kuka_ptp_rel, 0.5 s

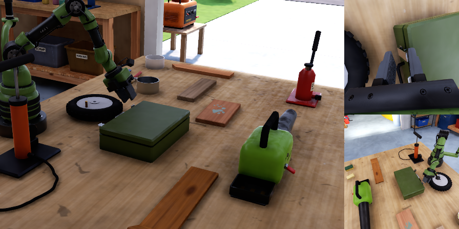R joints 2 47 112 47 -14 90, 388 -37 102, 49 -16 -86, 61 -64 47, 25. Camera -26 -1549 678, 34 86 -38, 94 -35 4

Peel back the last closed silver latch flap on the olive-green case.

PTP_REL {A1 0.54, A2 4.35, A3 -1.47, A4 -8.95, A5 -2.34, A6 9.39}
